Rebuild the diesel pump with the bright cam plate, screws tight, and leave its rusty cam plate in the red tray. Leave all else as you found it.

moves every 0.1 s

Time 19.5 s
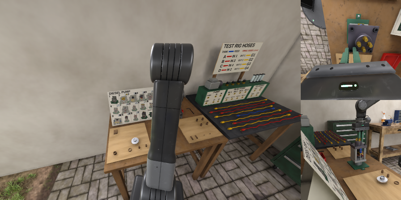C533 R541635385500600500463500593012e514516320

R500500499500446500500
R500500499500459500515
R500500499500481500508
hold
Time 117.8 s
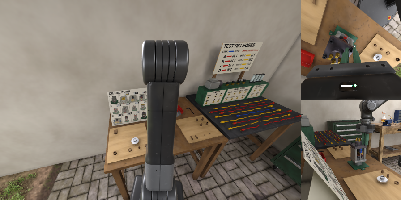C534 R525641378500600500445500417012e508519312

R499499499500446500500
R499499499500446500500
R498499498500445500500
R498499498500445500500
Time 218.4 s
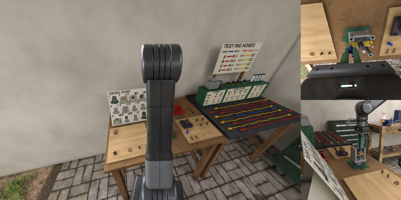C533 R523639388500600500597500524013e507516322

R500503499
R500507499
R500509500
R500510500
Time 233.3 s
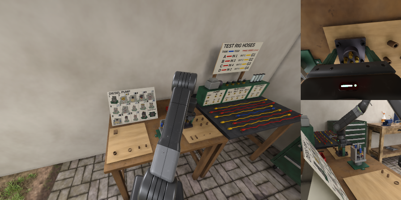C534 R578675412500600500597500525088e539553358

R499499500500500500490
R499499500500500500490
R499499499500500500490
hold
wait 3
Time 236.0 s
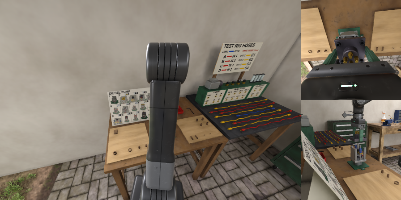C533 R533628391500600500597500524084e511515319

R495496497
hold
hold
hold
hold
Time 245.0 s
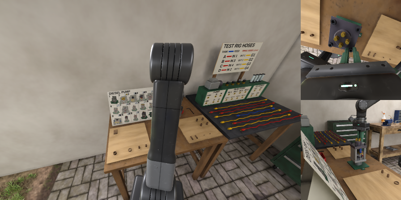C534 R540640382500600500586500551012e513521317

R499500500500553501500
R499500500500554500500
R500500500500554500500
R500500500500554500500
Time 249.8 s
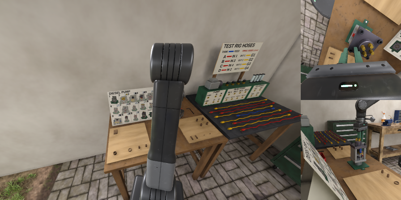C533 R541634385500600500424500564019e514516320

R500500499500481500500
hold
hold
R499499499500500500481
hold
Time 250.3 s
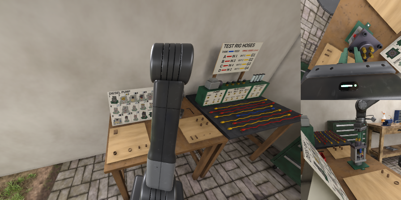C534 R540640382500600500417500556019e513521317

hold
hold
hold
hold
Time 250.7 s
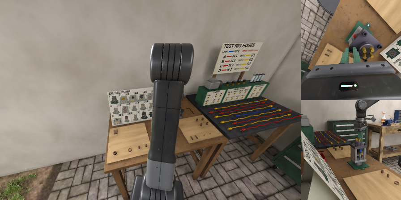C534 R540640382500600500417500556012e513521317

R500500500501504500500
R500500500501524500500
R500500500500544500500
R500500500500552500500
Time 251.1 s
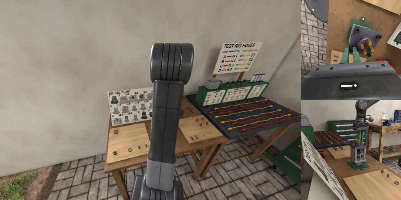C533 R541634385500600500451500587012e514516320

R500500499500553500500
R500500499500553500500
R500500499500554500500
R500500499500554500500
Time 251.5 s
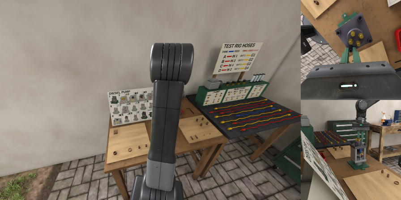C533 R541635385500600500531500595012e514516320

R500500499500554500500
R500500499500554500500
R500500499500554500500
R500500499500554500500
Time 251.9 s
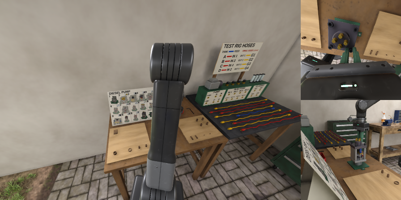C533 R541635385500600500587500550012e514516320

R500500499500553500500
R500500499500553500500
R500500499500554500500
R500500499500554500500
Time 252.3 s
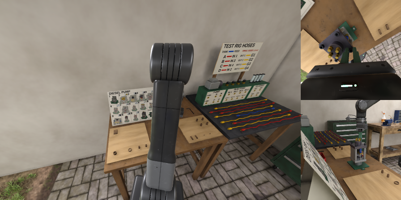C533 R541635385500600500592500460012e514516320

R499500499500554501500
R499500499500554501500
R499500499500554500500
R499500499500554500500
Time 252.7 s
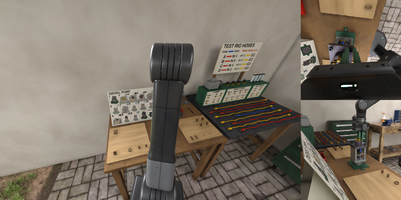C534 R540640382500600500543500410012e513521317

R499500499500554500500
R499500499500554500500
R499500499500553500500
R499500499500553500500
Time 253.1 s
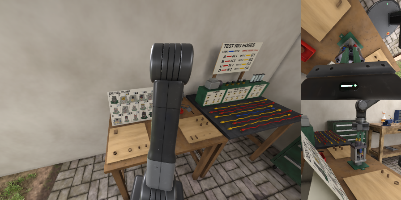C534 R540640382500600500453500412012e513521317

R499500499501554500500
R499500499501554500500
R499500500500550500514
R499500500500531500507
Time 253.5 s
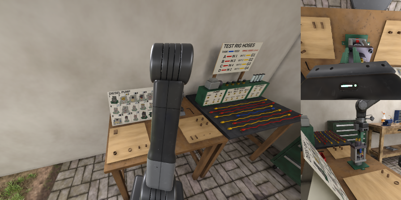C534 R540640382500600500405500468012e513521317

hold
hold
R500499499500500500500
hold
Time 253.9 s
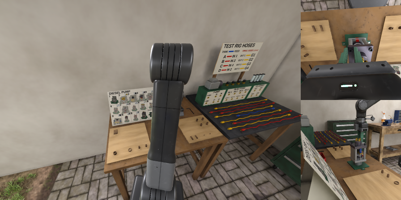C533 R541635385500600500404500473019e514516320

R500499499500496500500
R500500499500477500500
R500500499500457500500
R500500499500448500500
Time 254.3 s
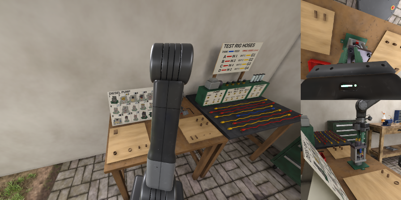C533 R541635385500600500419500442019e514516320

R500499500500446500500
R500499500500446501500
R500499499500446501500
R500500499500446500500
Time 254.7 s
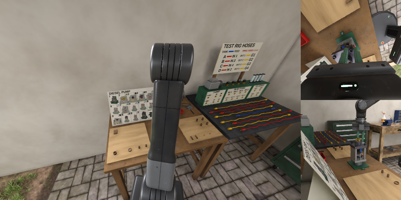C534 R540640382500600500500500400019e513521317

R499500499500446500500
R499500499500446500500
R500499499500446500500
R500499499500447500500
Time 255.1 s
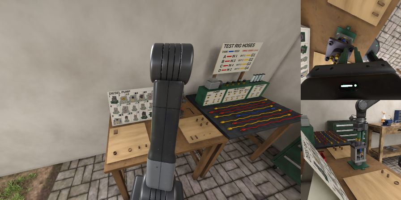C533 R541635385500600500566500425019e514516320

R500499500500447500500
R500500499500446500500
R500500499500446500500
R500500499500446500500
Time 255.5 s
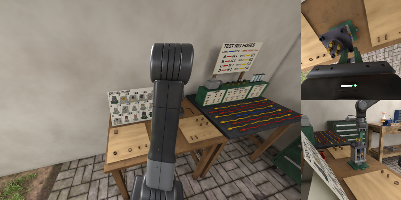C534 R540641382500600500600500509019e513521317

R500499499500446500500
R499499499500446500500
R499499500501447500500
R500500500501447500500
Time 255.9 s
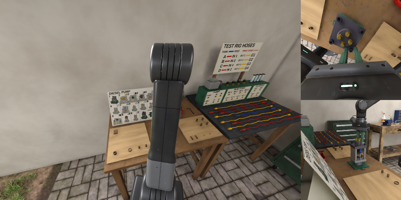C533 R541635385500600500569500572019e514516320

R500500499500446500500
R500500499500446500500
R500499499500446500500
R500499499500446500500
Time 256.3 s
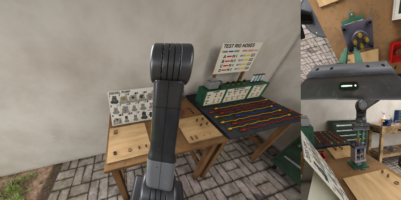C534 R540640382500600500482500598019e513521317

R500499499500446500500
R500500499501446500500
R499500499501450500500
R499499499500470500500
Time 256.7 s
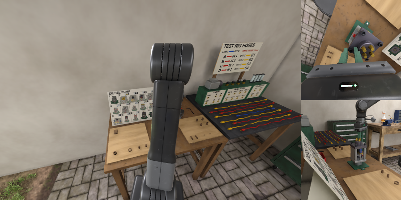C534 R540641382500600500423500563019e513521317

R500499500500490500500
hold
hold
R500500499500500500481
hold
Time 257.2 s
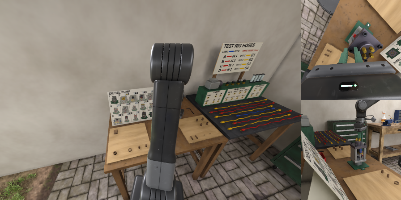C533 R541635385500600500418500557019e514516320

hold
hold
hold
hold
R499499499500504500500
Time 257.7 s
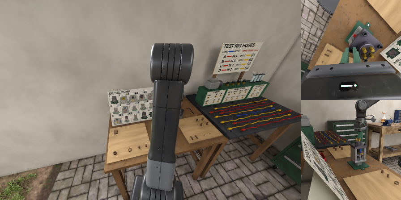C533 R541635385500600500418500557012e514516320

R499499499500524500500
R500499499500544500500
R500499499500552500500
R500499499500553500500
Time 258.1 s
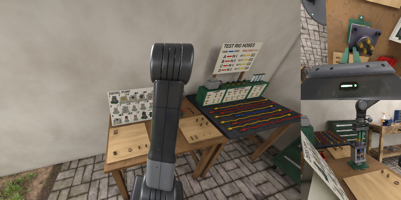C534 R540641382500600500460500592012e514521317

R499499499500553500500
R499499499500554500500
R499499499500554500500
R499499499500554500500
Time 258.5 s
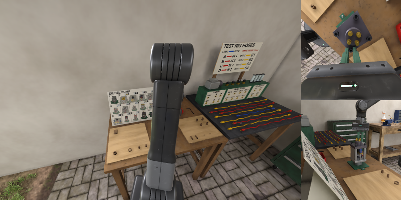C534 R540641382500600500531500595012e513521317

R500499499500554500500
R500499499500554500500
R500499499500554500500
R499499499500553500500
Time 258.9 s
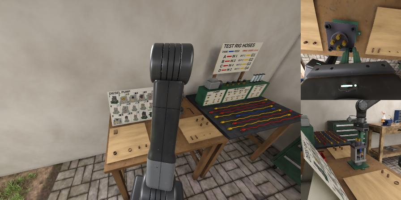C533 R541635385500600500595500531012e514516320

R499499499500553500500
R500499499500554501500
R500499499500554501500
R500499499500554500500
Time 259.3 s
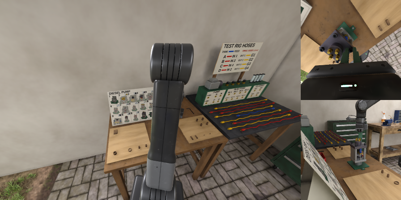C533 R541635385500600500592500460012e514516320

R500499499500554500500
R500499499500554500500
R500499499500554500500
R500499499500554500500
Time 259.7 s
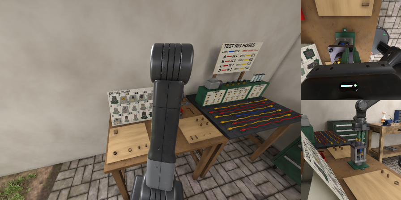C533 R541635385500600500522500402012e514516320

R500499499500553500500
R500499499500553500500
R500499499500554500500
R500499499500554500500
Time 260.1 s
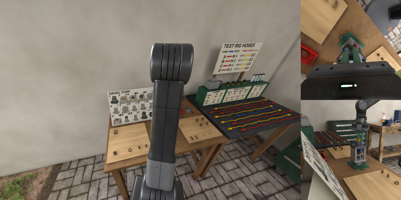C533 R541635385500600500443500418012e514516320

R500499499500554500500
R500499499500550500514
R500499499500531500507
hold
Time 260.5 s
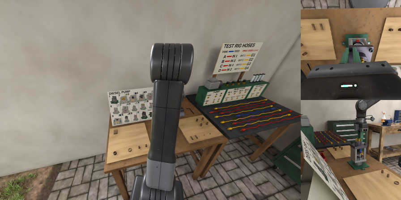C533 R541635385500600500404500472012e514516320

hold
R500499499500500500500
hold
R499500499500496500500
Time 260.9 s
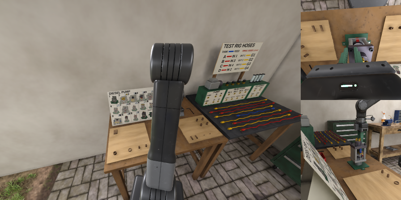C534 R540641382500600500404500472019e513521317

R499500499500477500500
R500500499500456500500
R500499499500448500500
R500499500500447500500
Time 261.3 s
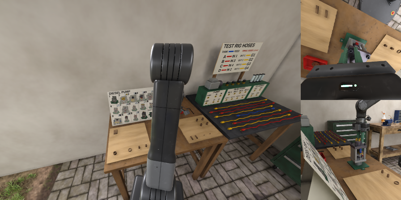C534 R540641382500600500433500426019e513521317

R500499500500446500500
R500500499500446500500
R499500499500446500500
R499499499500446500500
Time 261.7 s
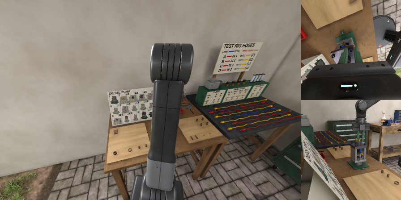C534 R540641382500600500510500400019e513521318

R500499499500446500500
R500500499500446500500
R500500499500446500500
R500499499500447500500
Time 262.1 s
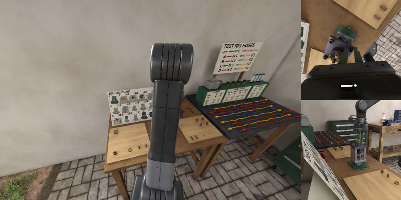C534 R540641382500600500580500441019e513521318

R500499499500447500500
R500500500500446500500
R500500500500446500500
R500499499500446500500
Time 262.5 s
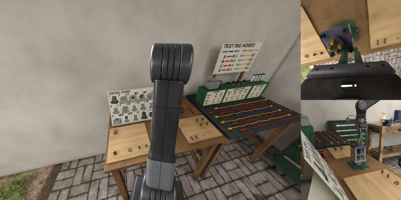C533 R541635385500600500600500508019e514516321

R499499499500446500500
R499500499500446500500
R500500499500447500500
R500499499501447500500
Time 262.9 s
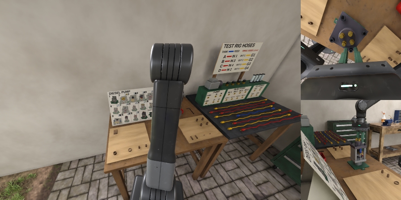C533 R541635385500600500553500585019e514516321

R500499499501446500500
R500500499500446500500
R500500500500446500500
R500499500500446500500
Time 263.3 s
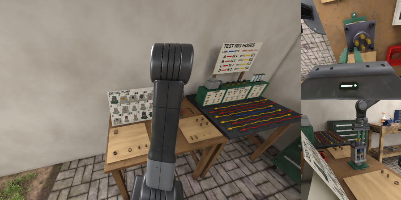C533 R541635385500600500473500596019e514516321

R500499499500446500500
R499500499500450500500
R499500499501470500500
R500499499501490500500
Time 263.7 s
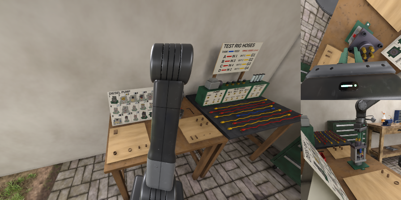C534 R540641382500600500418500557019e513521318

hold
hold
R500500500500500500481
hold
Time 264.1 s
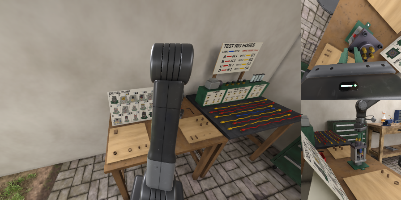C533 R541635385500600500418500557019e514516320

hold
hold
hold
hold
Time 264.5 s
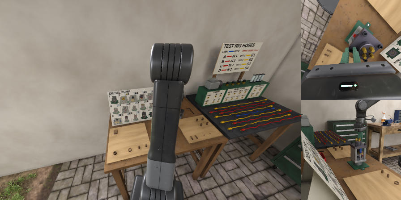C533 R541635385500600500418500557012e514516321

R499499499500504500500
R499499499500523500500
R499499499500544500500
R499499499500552500500
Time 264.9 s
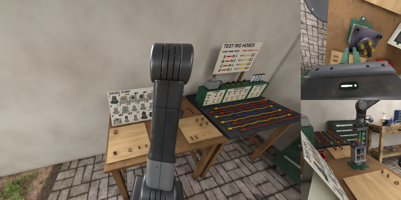C534 R540641382500600500451500587012e513521318

R499499499500553500500
R499499499500554500500
R499499499500554500500
R499499499500554500500
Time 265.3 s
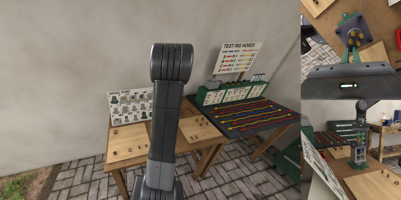C534 R540641382500600500521500598012e513521317

R499499499500554500500
R499499499500554501500
R499499499500554501500
R499499500500553500500
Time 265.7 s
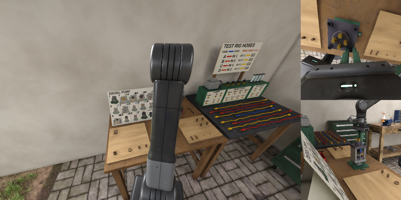C534 R540641382500600500591500541012e513521317

R499499500500553500500
R499499500500554500500
R499499500500554500500
R500499500501554500500
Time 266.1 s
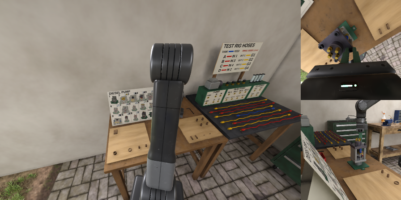C534 R540641382500600499596500471012e513521318

R500499500501554500500
R500499500500554500500
R500499500500554500500
R500499500500554500500
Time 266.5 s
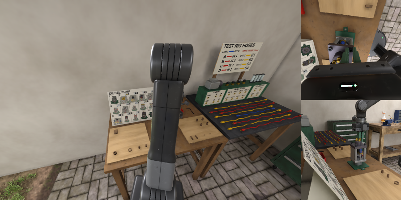C533 R541635385500600500532500405012e514516321

R500499499500553500500
R500499499500553500500
R500499499500554500500
R500499499500554499500
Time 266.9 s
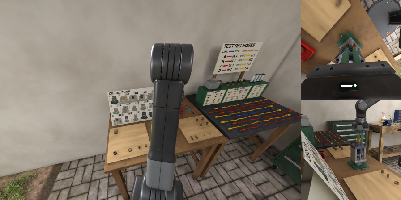C533 R541635385500600500452500412012e514516321

R500499499500554499500
R500499499500554500500
R500499499500550500514
R500499499500531500508
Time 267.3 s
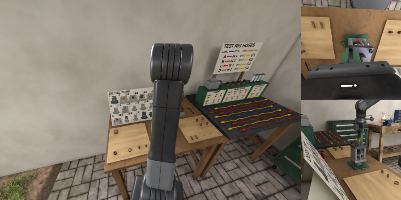C533 R541635385500600500405500469012e514516321

hold
hold
hold
hold
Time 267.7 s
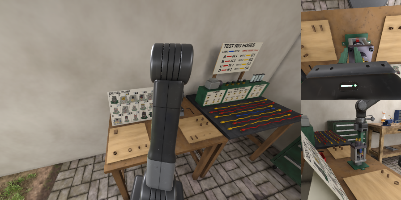C534 R540641382500600500404500472020e514521318

R500500499500496500500
R500500499500477500500
R500500499500457500500
R499499499501448500500
